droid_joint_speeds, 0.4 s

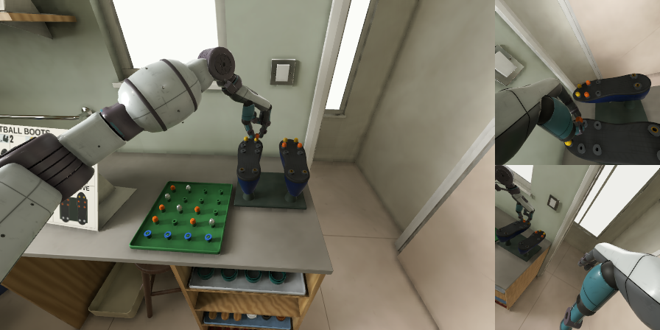R joints 105 82 -17 124 -85 110 -142, 469 -434 469, 0 0 -100, 100 0 0, 119, tips 21 -14 152, 30 130 154, 6 130 155. L joints 111 28 -63 81 86 -73 -13, 855 6 207, -1 -1 -100, -47 88 -1, 0, tips 22 -44 153, 25 -74 155, 9 -56 78. Torso joints 368. Base. Head 3 36. Camera 244 4 514, 81 4 -59, 5 -100 0

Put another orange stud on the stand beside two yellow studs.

[-0.02, 0.02, 0.00, 0.00, 0.01, -0.02, -0.01, 0.00, 0.000, 0.000, 0.000, 0.000, 0.000, 0.000, 0.000, 0.000, 0.000, -0.06, -0.04, -0.02, -0.04, -0.05, 0.06, -0.02, 1.00, 0.000, 0.000, 0.000, 0.000, 0.000, 0.000, 0.000, 0.000, 0.000, 0.000, 0.000, 0.000, 0.000, 0.00, 0.00]
